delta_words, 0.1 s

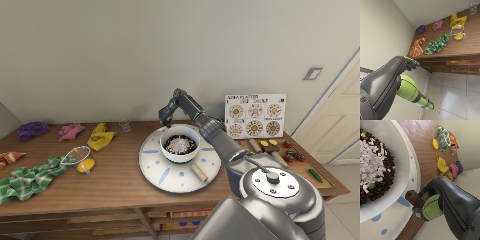R -89 502 623, -5 95 32, -85 13 -50, 16, tips 15 25 124, 15 67 125, 6 44 69, -10 41 61, -22 40 55. L -510 147 -162, 0 100 0, 64 0 -77, 96, tips 15 12 123, 21 -106 124, 4 -106 125, -13 -107 122, -28 -104 102. Base. Head -40 37. Camera 615, 0 61 80, 100 0 0

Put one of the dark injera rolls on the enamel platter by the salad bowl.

R left 1 down 48 away 1 tipaway 0 close 15t500504500i501496500m500500500r500500500l500500500 L right 0 tipaway 0 B500500500
